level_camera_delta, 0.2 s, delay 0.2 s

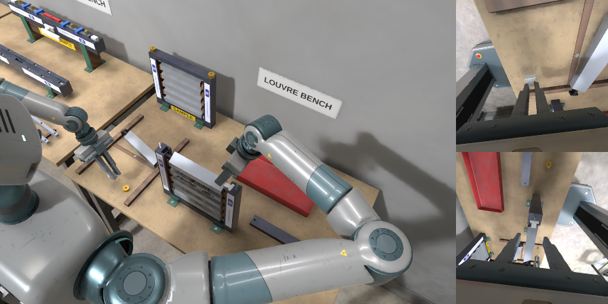R 22 821 565, -31 93 19, -54 0 -84, 60. L -396 1072 724, 36 90 -23, 54 1 84, 15. Base. Camera 1902, 3 79 62, 100 -3 0

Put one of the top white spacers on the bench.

R499504500500500501500 L499527499500500500486 B500500500
